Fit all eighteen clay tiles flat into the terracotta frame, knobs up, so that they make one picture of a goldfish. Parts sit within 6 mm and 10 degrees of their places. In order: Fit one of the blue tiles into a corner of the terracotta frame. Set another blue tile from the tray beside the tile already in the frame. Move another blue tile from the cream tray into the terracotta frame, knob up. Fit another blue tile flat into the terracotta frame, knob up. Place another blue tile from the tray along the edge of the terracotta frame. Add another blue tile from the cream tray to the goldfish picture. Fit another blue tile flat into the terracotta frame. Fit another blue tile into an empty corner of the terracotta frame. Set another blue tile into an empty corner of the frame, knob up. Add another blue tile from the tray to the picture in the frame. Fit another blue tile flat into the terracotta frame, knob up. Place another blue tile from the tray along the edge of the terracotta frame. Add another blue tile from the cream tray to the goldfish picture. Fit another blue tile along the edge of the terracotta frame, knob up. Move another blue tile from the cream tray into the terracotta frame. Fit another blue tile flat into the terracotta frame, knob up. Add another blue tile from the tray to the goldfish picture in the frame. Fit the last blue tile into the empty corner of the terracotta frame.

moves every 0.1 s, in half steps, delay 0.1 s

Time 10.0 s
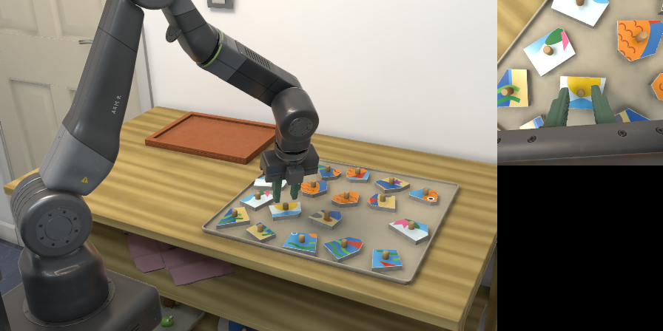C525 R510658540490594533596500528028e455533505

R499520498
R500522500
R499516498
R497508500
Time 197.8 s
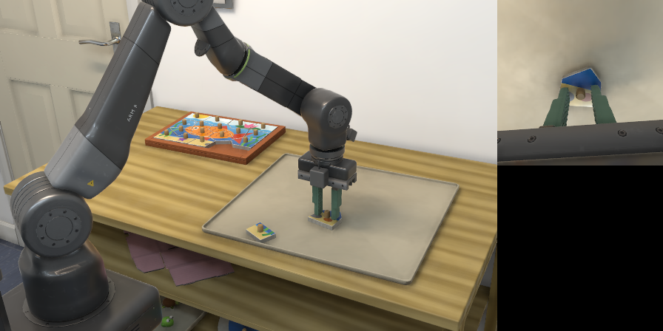C525 R531664530500600500584500445028e466542512

R497498500
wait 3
R497498500500500500496
hold
hold
R499480498
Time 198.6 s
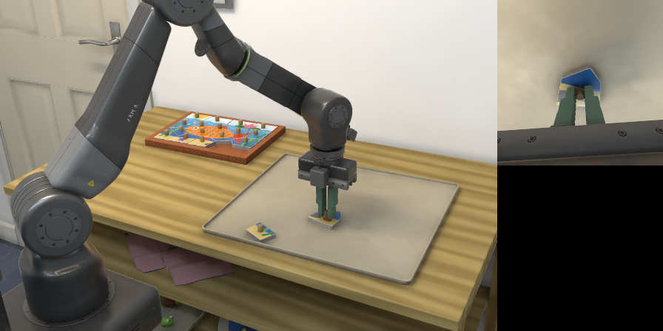C525 R531664530500600500584501445011e466542512

R496460501
R489442511
R481438527500498500500
R466452551500494500500
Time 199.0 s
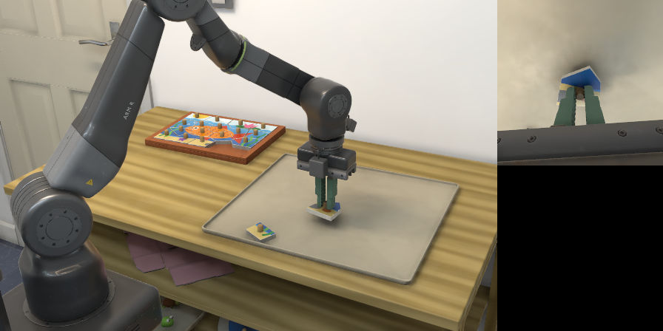C525 R530657531500600501584500445011e462539510

R454470571500494500500
R443486584500494500500
R440494589500494500500
R440498592501494502500
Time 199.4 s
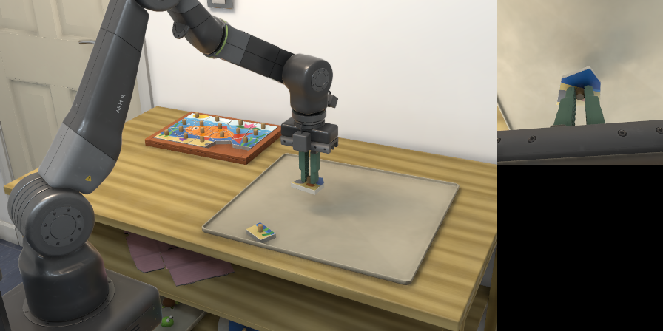C525 R522650545500600500586500449011e454536514

R440498592503494500500
R438498590502494499500
R438496590500494500500
R441498591501494502500
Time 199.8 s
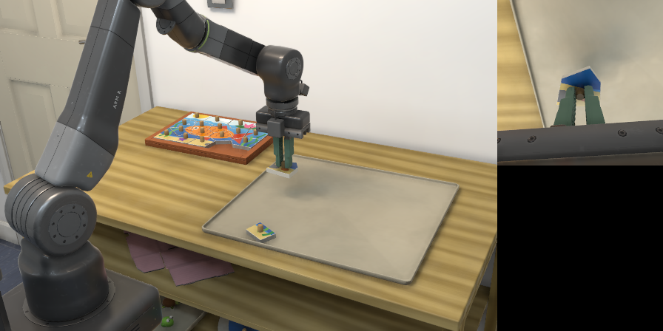C525 R509650565500600500588500453011e447536522

R441500591501494502500
R441498591501494502500
R441496591502494499500
R441498591502494499500
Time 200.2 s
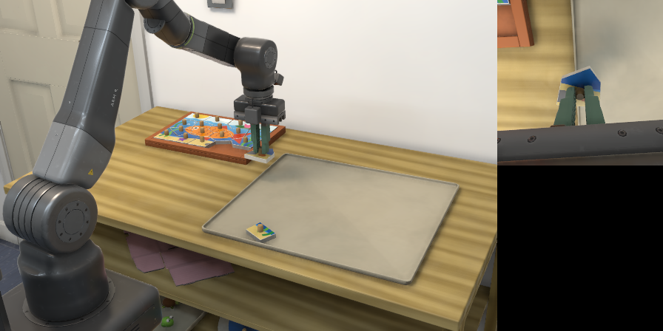C525 R496649585499600500590501457011e442538531

R440498592501494502500
R441498591501494502500
R443498590502494499500
R443502584502494499500
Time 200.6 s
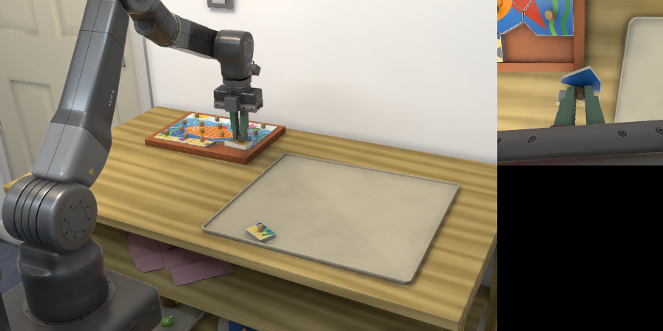C525 R484649605499600500592501461011e436543541

R449508577501494502500
R459522562501494502500
R470536546
R482534526500498500500
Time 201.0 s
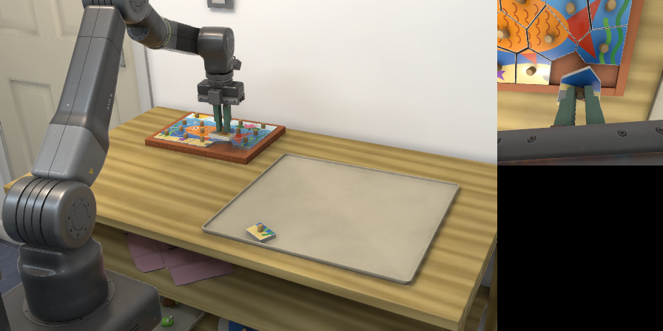C525 R473652622499600500594501465011e431550551

R491524512500498500500
R498512501
hold
R500498497
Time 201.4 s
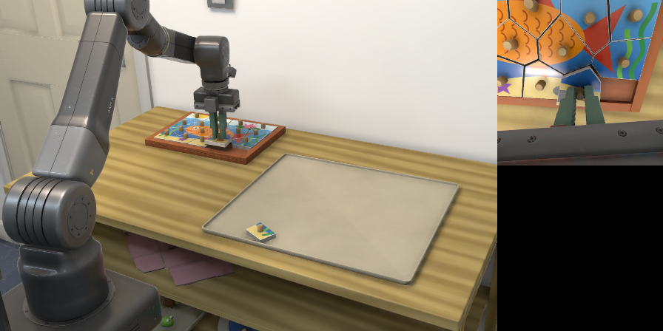C525 R470658626500600500594501466011e431554555

hold
hold
hold
R502498496
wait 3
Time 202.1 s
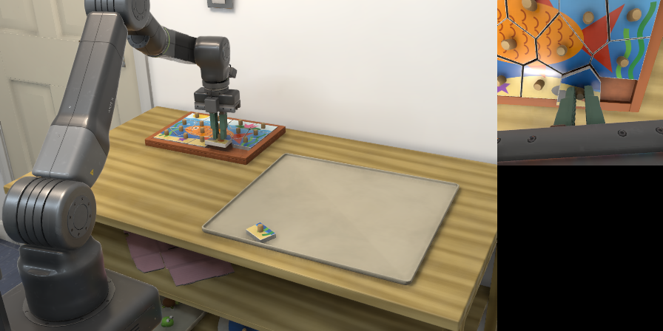C525 R470658626499600500594501466011e431553555

R502502496
R501506494
R502512496
R500514497
R499516498
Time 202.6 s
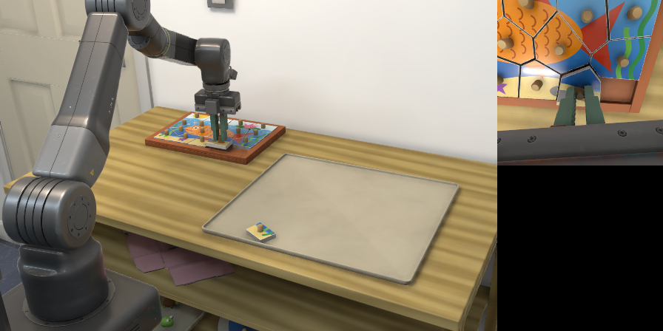C525 R471659625499600500594501466011e431554555

R496512498
R496506498
hold
hold
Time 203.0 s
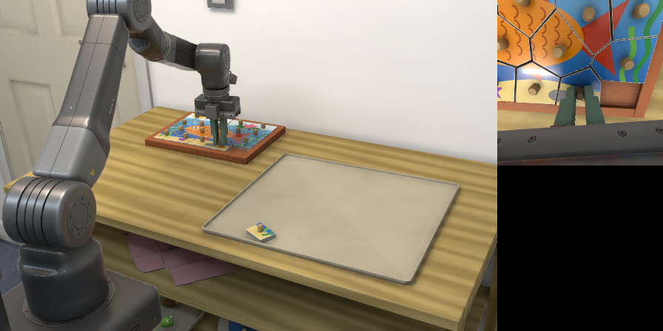C525 R470662625500600500594500466011e431555556

R500500500500500500517
hold
R500500497
R500498497
R500494497
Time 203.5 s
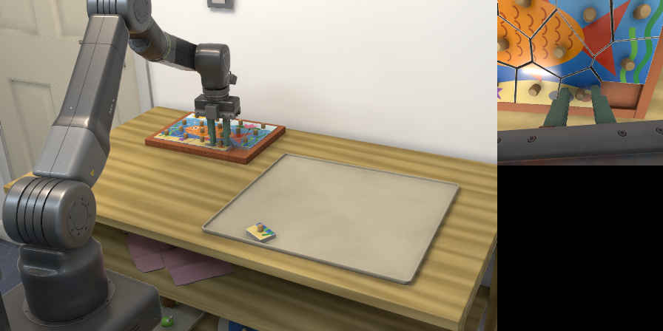C525 R470662625500600500594500466028e431555556

R499480498
R499462496
R502448483
R509444465
